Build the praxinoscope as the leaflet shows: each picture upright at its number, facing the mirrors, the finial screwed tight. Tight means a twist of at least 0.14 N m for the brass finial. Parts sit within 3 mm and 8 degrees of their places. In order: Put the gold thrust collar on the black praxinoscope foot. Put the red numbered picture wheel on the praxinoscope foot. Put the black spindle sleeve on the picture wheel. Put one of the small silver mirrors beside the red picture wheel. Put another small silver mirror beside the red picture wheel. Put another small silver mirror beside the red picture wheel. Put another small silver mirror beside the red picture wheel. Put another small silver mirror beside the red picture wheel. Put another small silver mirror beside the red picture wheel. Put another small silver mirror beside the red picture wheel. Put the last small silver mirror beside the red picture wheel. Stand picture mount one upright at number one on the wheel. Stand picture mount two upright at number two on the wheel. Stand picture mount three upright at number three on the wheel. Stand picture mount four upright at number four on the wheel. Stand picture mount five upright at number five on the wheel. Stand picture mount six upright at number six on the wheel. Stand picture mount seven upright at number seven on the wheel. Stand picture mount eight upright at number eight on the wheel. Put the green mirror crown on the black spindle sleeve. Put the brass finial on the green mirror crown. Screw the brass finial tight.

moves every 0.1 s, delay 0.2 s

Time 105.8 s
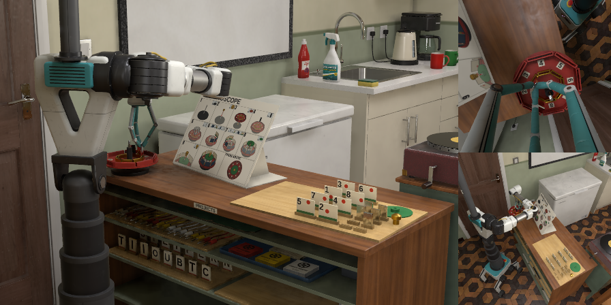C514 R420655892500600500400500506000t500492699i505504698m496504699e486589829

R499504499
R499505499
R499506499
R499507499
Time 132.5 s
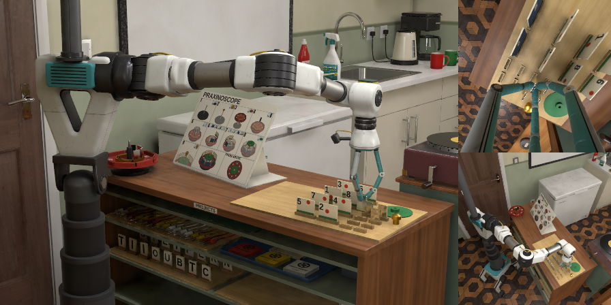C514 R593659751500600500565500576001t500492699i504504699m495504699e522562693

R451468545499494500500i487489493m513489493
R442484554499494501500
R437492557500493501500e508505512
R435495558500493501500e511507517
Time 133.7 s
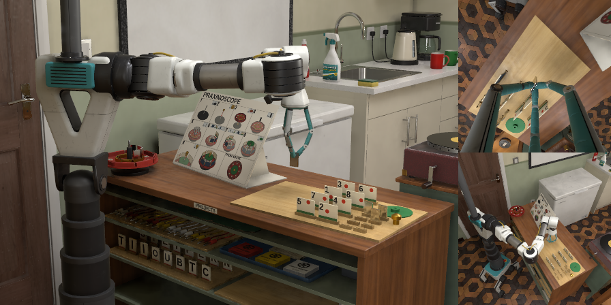C514 R545640796501600500550500586000t500492699i504504699m495504699e529565705

R429497550500493501500
R429498549500493501500
R428497549500493500500
R428497548500493500500i488488494m512489494
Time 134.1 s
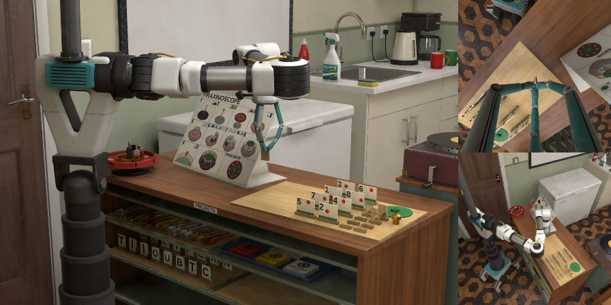C514 R524639813500600500544500590000t500492699i504504699m495504699e535570722

R427497547501493500500e499517576
R427497546501493501500
R426497545501493501500
R425498545500493501500
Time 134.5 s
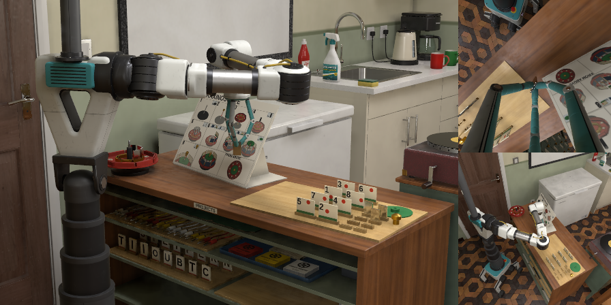C514 R502639829500600499537500593000t500492699i504503699m495504699e538577746

R425498544501493500500
R424498543500493500500e471510578
R424497542501493500500
R423497541501493500500
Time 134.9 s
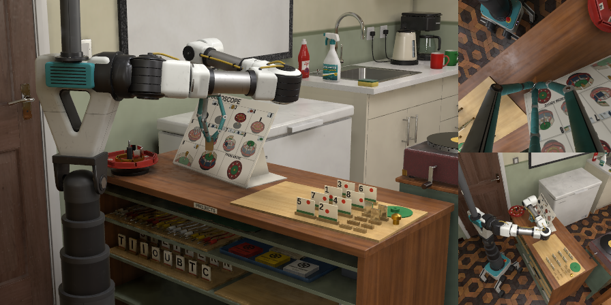C514 R479638844500600499529501596000t500492699i504503699m495504699e533582772

R423498540501493500500e457493569
R423498539501493500500e455489564
R423497539501494500500t501514495m511490494e450488561
R422498538501493501500e445494557
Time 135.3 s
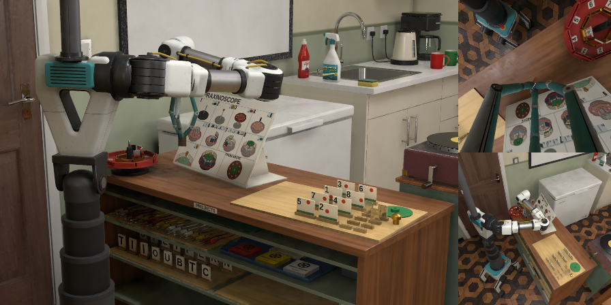C514 R456638858500600499522500598000t500492699i504503699m495504699e521584797

R421498537501493501500
R421498536501493501500
R426505533501494500500
R435518528501495500500
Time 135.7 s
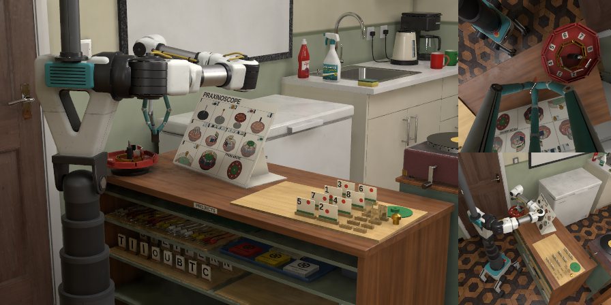C514 R432638871500600499515501599000t500492699i504503699m495504699e504580817

R452532520501496500500
R472541511
R487539504t501514495m510490495
R496531500
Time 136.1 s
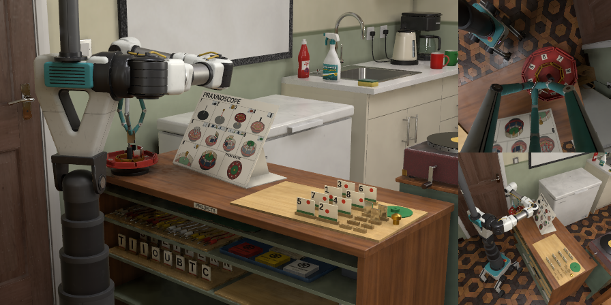C514 R411642881500600499509501600000t500492699i504503699m495504699e486582830

R498519499
R499510499
R499505499
hold
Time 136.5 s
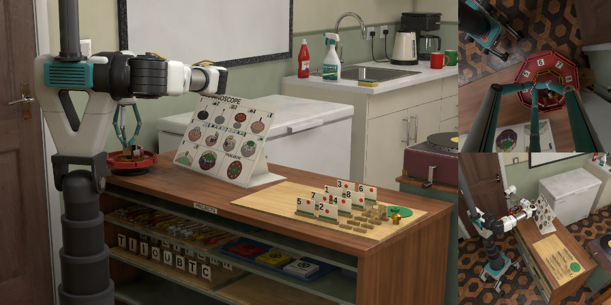C514 R408653882500600500508500600000t500492699i504503699m495504699e483588830

hold
hold
hold
hold
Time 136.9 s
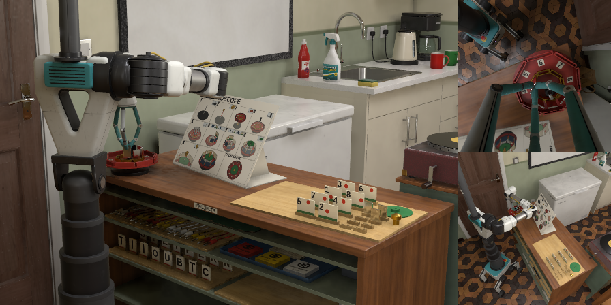C514 R408655882500600500508500600000t500492699i504503699m495504699e484589830

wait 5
Rt501514495i489488494m509490495
hold
hold
R499501499
R499502499501500500500
R499503499
R499503499
R499503499
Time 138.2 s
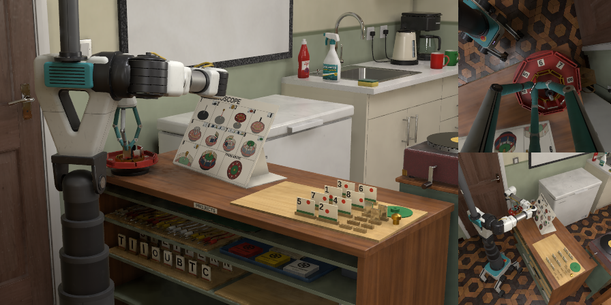C514 R408655882500600501508499600000t500492699i504503699m495503699e484589830

R499504499
R499505499
R499506499
R499507499
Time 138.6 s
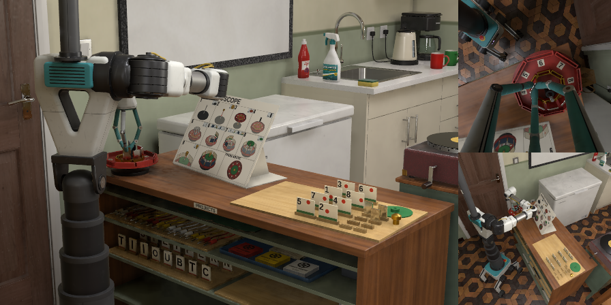C514 R408657882500600501508499600000t500492699i504503699m495503699e484590830

R499507499e500500500
hold
R499503500
hold
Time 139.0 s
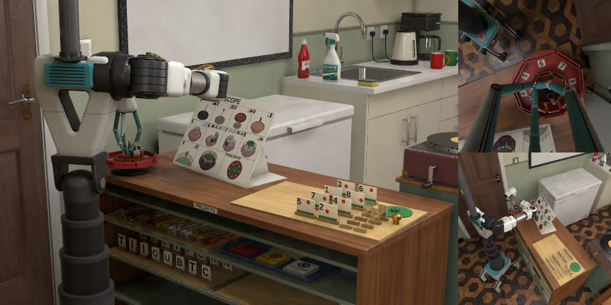C514 R408659882500600501508499600000t500492699i504503699m495503699e484591829

hold
Rt501515495i490487494m508490495
hold
hold
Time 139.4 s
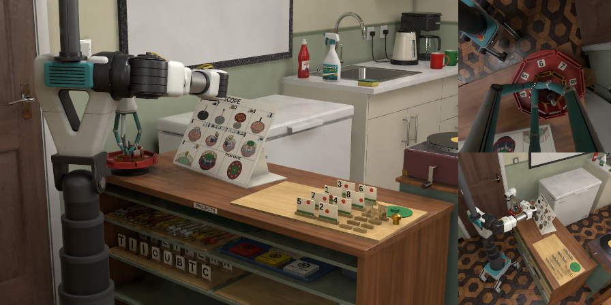C514 R408660882500600501508499600000t500492699i504503699m495503699e484591829

Rt501508497i495494497m504495498
Rt500501500i500501500m500500501
Rt500499500i501501500m499501500
Rt500499500i501500500m499500500
Rt500498500i502500500m498500500
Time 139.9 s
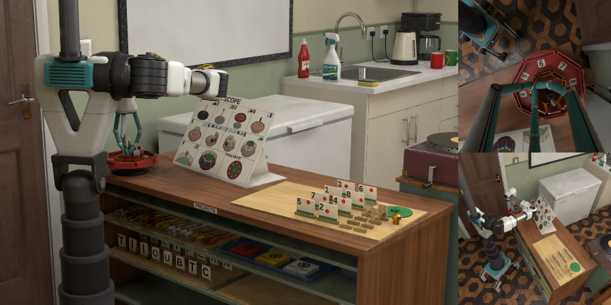C514 R408660882500600501508499600002t500491700i505504699m494504699e484591829

Rt500498500i503501500m497501500
Rt500494499i507503500m494503500
Rt500496499
Rt500498500
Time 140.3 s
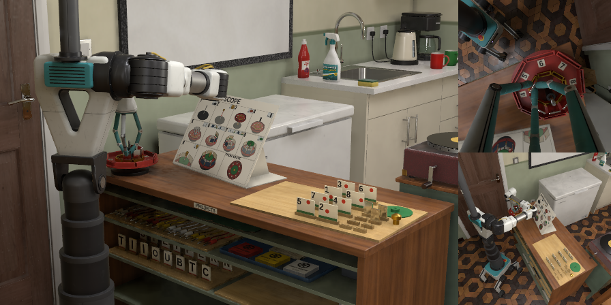C514 R408660882500600501508499600007t500488700i507505699m492505699e484591829

hold
R499499500m499500500
R499499501
R499498501
R498497501
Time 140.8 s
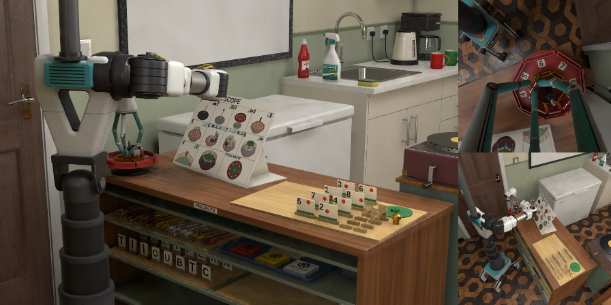C514 R408660882500600501508499600018t500484700i513508699m487508699e484591829

R498493501
R499485501
R500473500
R503459498499500500500
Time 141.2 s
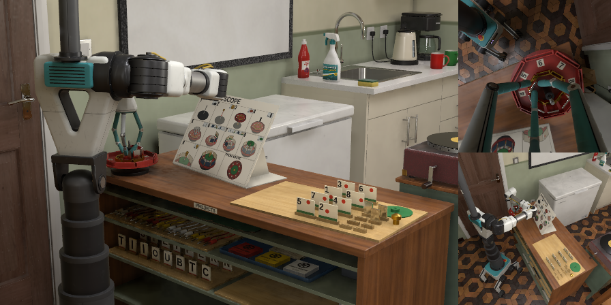C514 R408659883500600501508499600018t500484700i513508699m487508699e483591830

R516457491499501499500
R537466481499503499500
R557480471499505499500
R569491465499506500500
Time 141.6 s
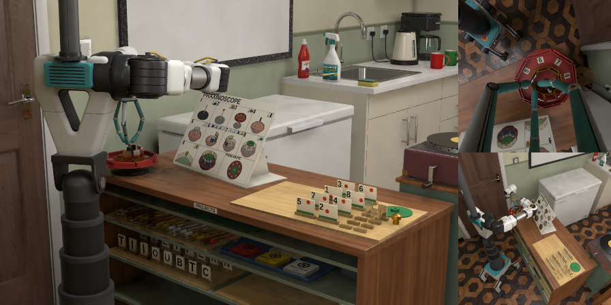C514 R411648882500600501508499600018t500484700i513508699m487508699e485586830

R574497461499507500500e564499452
R574499460499507500500e564498445
R574501459499507500500e560497441
R573501459499506500500
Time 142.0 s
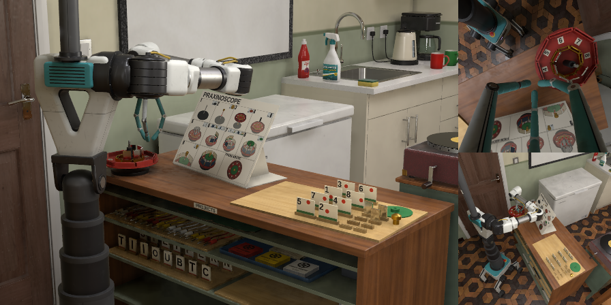C514 R432645871500600501515500599018t500484700i513508699m487508699e502584819

R573501458499506499500
R572501457499506499500
R572501456500507499500
R572501456500507499500
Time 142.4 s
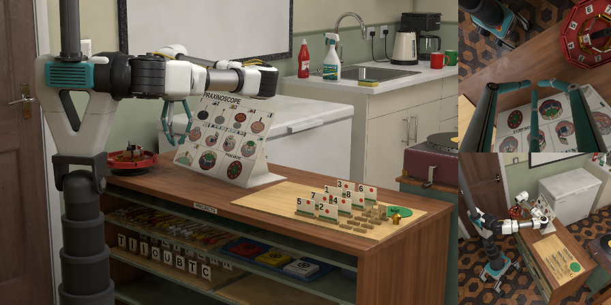C514 R455645858499600500522500598018t500484700i513508699m487508699e520584799

R572501455500507500500
R571501455499506500500
R570502454499506500500
R570502453499506499500
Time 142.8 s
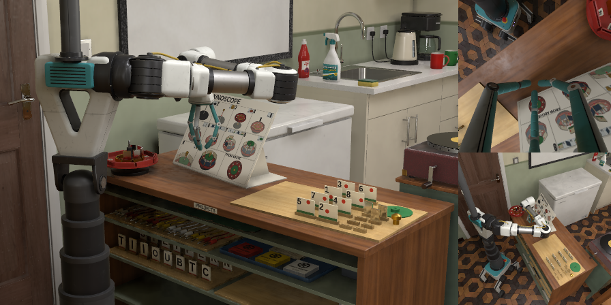C514 R478646844500600501529499596018t500484700i513508699m487508699e533582774

R570502452499507499500
R569502451500507499500
R569501451500507499500
R568502450500506499500
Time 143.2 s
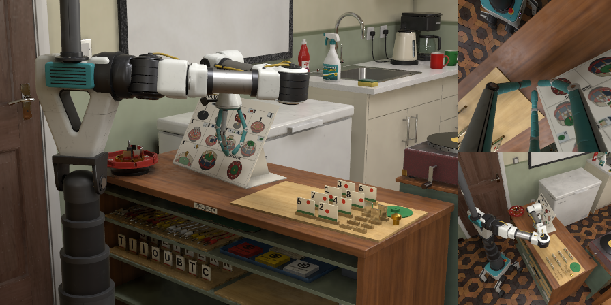C514 R501647829499600500535500594018t500484700i513508699m487508699e538578748

R568501450500506499500
R568502449499506500500e487484437
R567502448500507500500e483485442
R566502448500507500500e483488449
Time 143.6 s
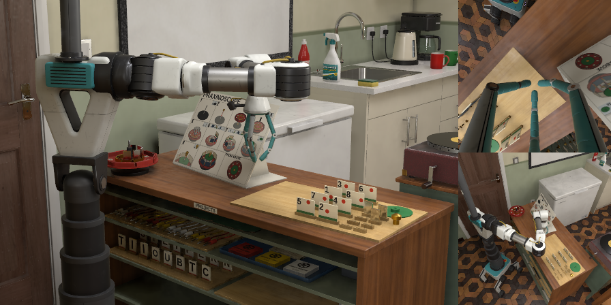C514 R522648813500600500542500591018t500484700i513508699m487508699e536572724

R565503446500507499500
R565502446500506499500
R565503445500506499500
R565503445500507499500
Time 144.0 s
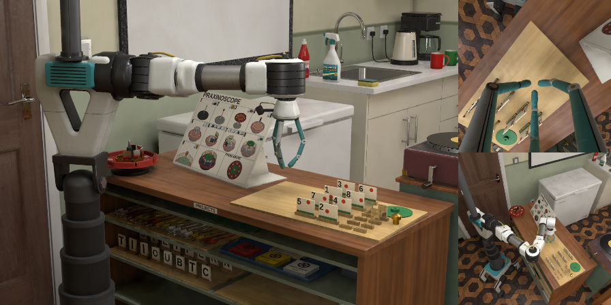C514 R544649797499600500548500588018t500484700i513508699m487508699e530567707

R564503444500507499500e487494477
R563503443499507499500e489498481
R562503443499506499500
R562503443500506499500
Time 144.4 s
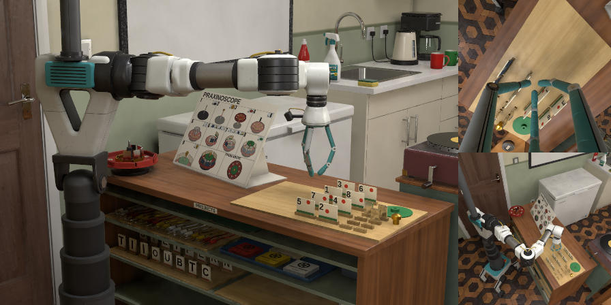C514 R564651779499600500555500584018t500484700i513508699m487508699e525564697

R562504442500506499500
R561504441500507499500
R557506444500506499500
R550510450500506499500
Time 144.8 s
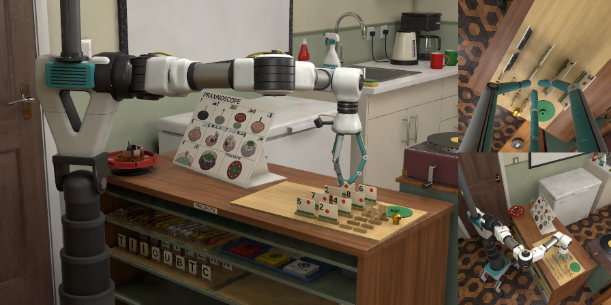C514 R584652761499600500560500580018t500484700i513508699m487508699e522563693

R538516461
R524520475499503499500e508510512
R512522487
R504522495
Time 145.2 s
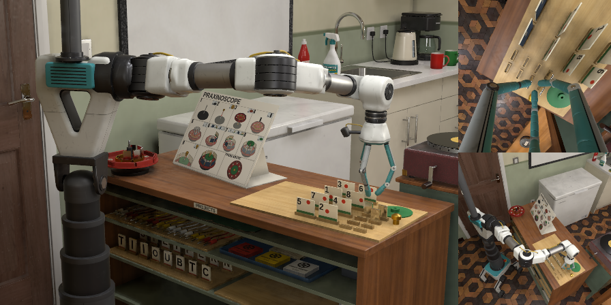C514 R599656745499600501565500576018t500484700i513508699m487508699e523563694

R500520498
R498517499
R498513500
R498510500
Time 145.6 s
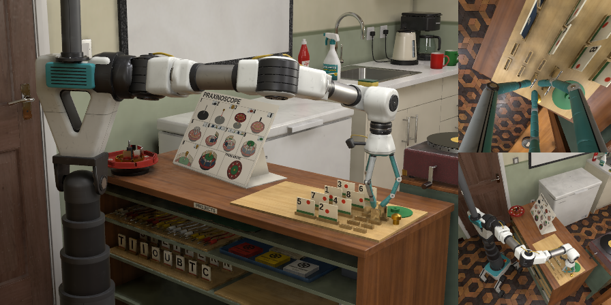C514 R601664743500600500565500576018t500484700i513508699m487508699e524565696

R498508500
R498505500
R498503500
hold
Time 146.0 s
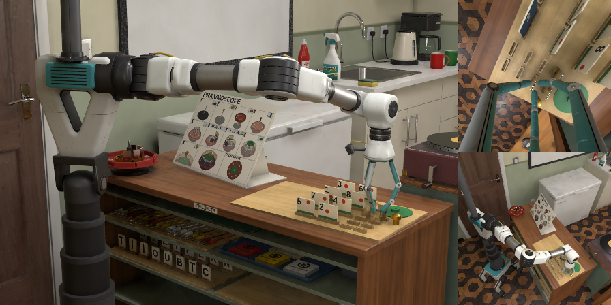C514 R601667743500600500565500576018t500484700i513508699m487508699e525566697

hold
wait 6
R499498501
hold
hold
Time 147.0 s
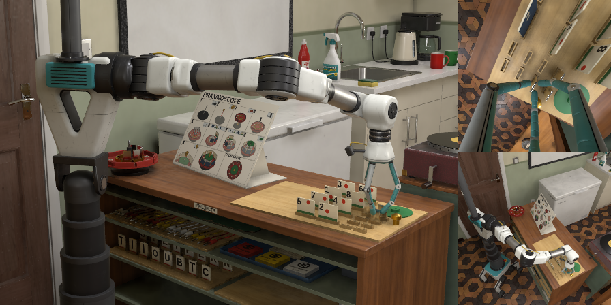C514 R601668743500600500565500576018t500484700i513508699m487508699e525566697

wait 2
Rt500505500i496498500m504498500
hold
Rt500505500i496498500m504498500
Rt500505500i496497500m504498500
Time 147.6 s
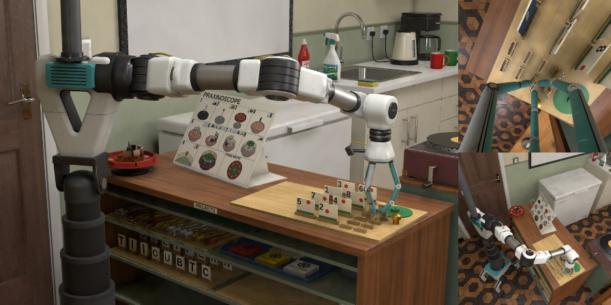C514 R602668743500600500565500576016t500486700i512507699m488507699e525566697

Rt500505500i496497500m504498500
Rt500500499i500499500m504497500
Rm504496500
Rt500500499m505496499
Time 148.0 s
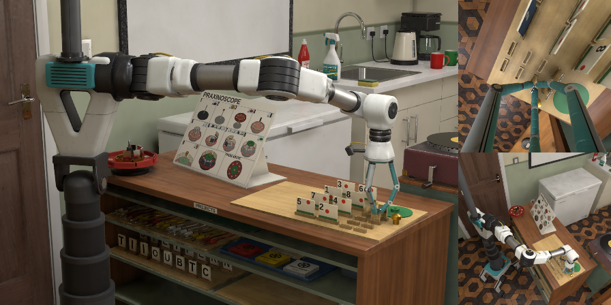C514 R601668743500600500565500576006t500491700i508505700m492505700e525566697

Rt500507499i494496498m504497498
Rt500512496i488493495m508495495
Rt500515495i484491493m513491493
Ri486490494
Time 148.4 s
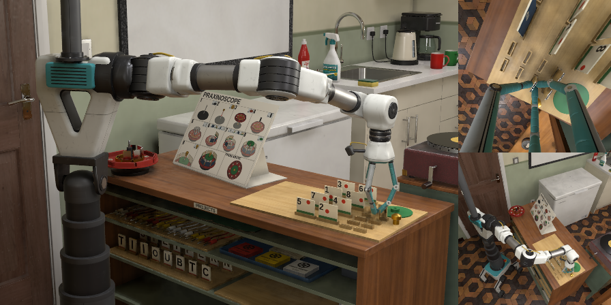C514 R602668743500600500565500576003t500490700i507504699m496503700e525566697

R498495500i487490494m513490493
R498489500
R498477500i488490494m513489493
R498462499
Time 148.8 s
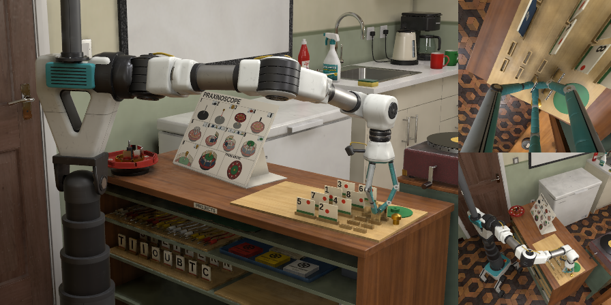C514 R601668743500600500565500576001t500492699i505504699m496504699e525566697

R496447502
R492433505
R480435517e495495493
R463450532500501500500e496499493
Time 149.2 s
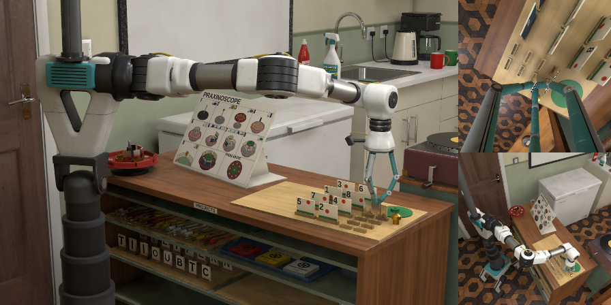C514 R601659743500600500565500576000t500492699i505504699m496504699e524564695

R449469546
R440484555i488489494m512489494
R435492558500501501500
R433495558500502501500
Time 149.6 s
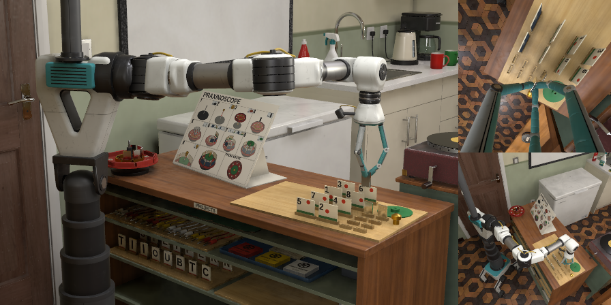C514 R593642752501600500566500575000t500492699i505504699m496504699e521562691

R432496558
R432497557e511505518
R431497557501501501500e513509521
R431497556501502501500
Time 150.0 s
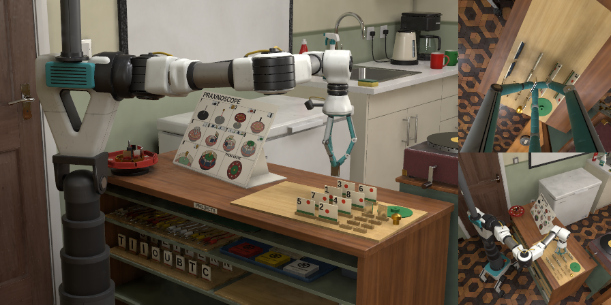C514 R573640770501600500567500574000t500492699i505503699m496503699e522562693

R430497555i489489494m511489494
R430497554
R429498553500501501500
R429497553500502500500
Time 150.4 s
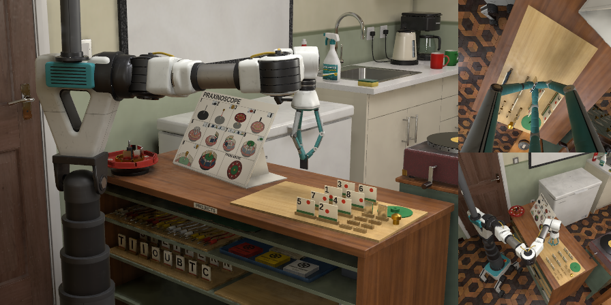C514 R552639789500600500568500573000t500492699i505503699m496503699e526564700

R428498552
R427497551
R427497550500501501500
R426497549500502501500
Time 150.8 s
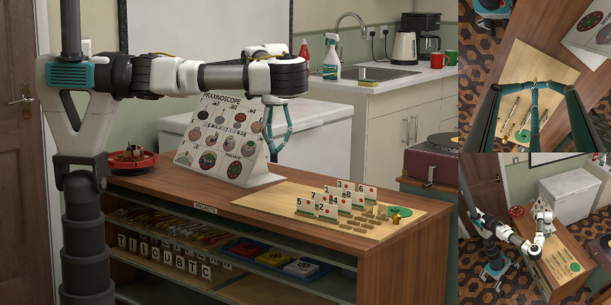C514 R530639806501600500570500572000t500492699i505503699m496503699e533568715

R426497549
R426498548m510488494e502517576
R425498547501502500500
R425497547
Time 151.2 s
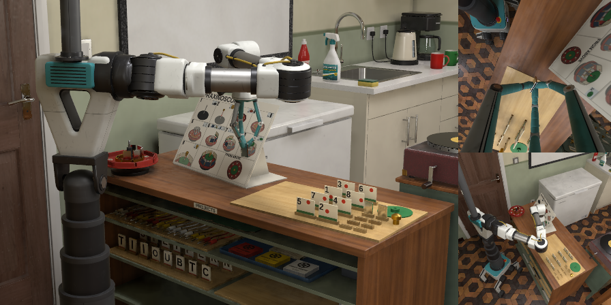C514 R508639823500600499571500571000t500491699i505503699m496503699e537575737

R424497546
R424497545501501501500
R423498544500502501500t500514495i490489495
R423498543
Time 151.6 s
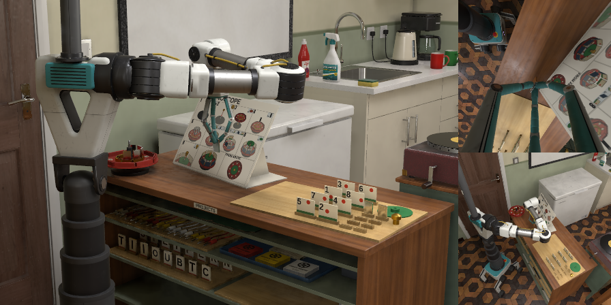C514 R485638839501600500572500569000t500491699i505503699m496503699e536579764

R422498543e459506576
R422498543501501500500e454503572
R421498542501502500500e452491567
R421497541e448486563
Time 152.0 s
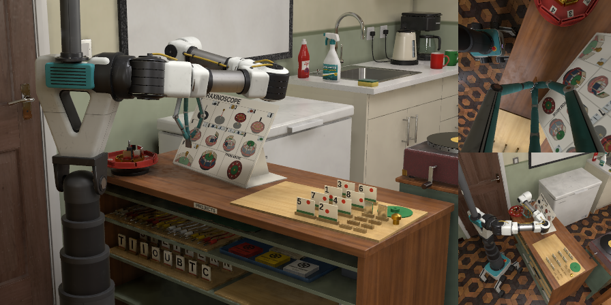C514 R462638853500600499573501568000t500491699i505503699m496503699e525583791

R421497540501502500500e445486558
R421498539
R421498538i491489495m509489495
R420498537501501500500
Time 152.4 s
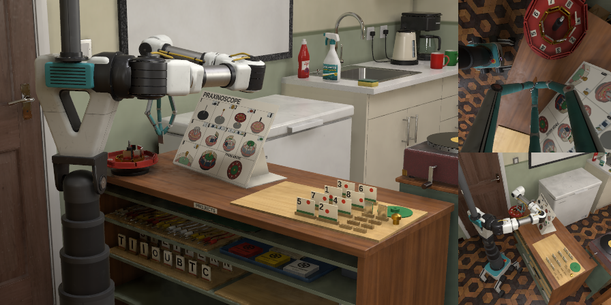C514 R437638867500600499574501567000t500491699i505503699m496503699e509580813

R424505534501502500500
R433518530
R450531522
R470541512e475520508
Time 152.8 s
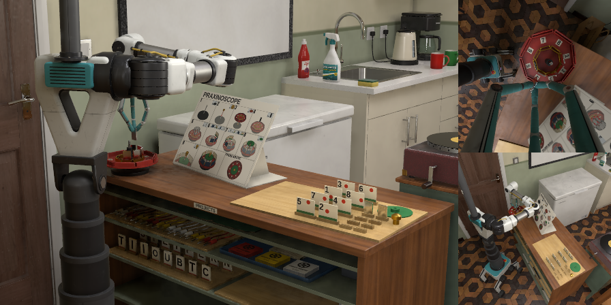C514 R413638880500600499575500566000t500491699i505503699m496503699e487579829

R487540505
R496531501
R499520499
R499511499t499514494i492489495m509488495
